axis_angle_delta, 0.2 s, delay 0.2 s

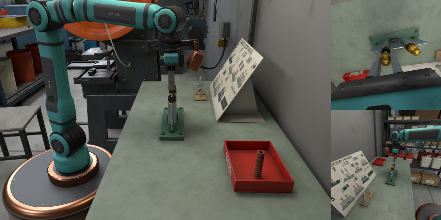R 592 -227 183, 0 0 -100, -3 100 0, 26. Camera 609 -1116 498, -4 91 -42, 100 4 -2

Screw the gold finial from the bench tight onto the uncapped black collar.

position: 0.1 -0.1 -0.7; rotation: 0.02 -0.05 1.00 4.5; gripper: 1.7
